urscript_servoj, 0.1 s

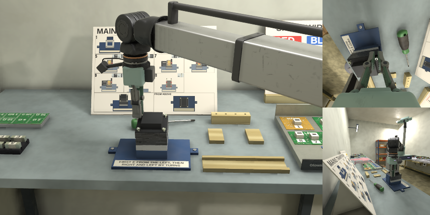R joints 42 92 198 198 0 -92 -34, 685 -574 104, 0 0 -100, -15 -99 0, 8. Torso joints 608. Base. Camera 566 285 505, 6 -91 -41, -100 -6 -2
servoj([0.7355, 1.6102, 0.198, 0.198, 0.0026, -1.6108, -0.5880])
rq_move(234)
set_torso([0.608])
set_base([0.000, 0.000, 0.0000])

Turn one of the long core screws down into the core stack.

servoj([0.7422, 1.6100, 0.199, 0.199, 0.0026, -1.6091, 0.0249])
rq_move(255)
